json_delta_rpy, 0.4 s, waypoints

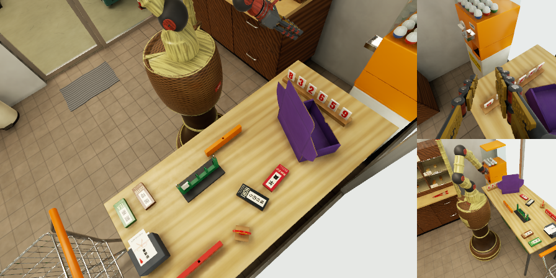R 486 214 1158, 64 43 -64, 55 -83 0, 34. Base. Camera 669 -669 1870, -33 34 -88, 87 48 -14

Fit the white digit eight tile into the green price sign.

{"arm": {"position": {"x": 1.2, "y": 16.0, "z": -81.9}, "rotation": {"roll": -7.0, "pitch": 8.9, "yaw": -26.7}}, "base": {"forward": 0.0, "left": 0.1, "turn_left": 0.0}}
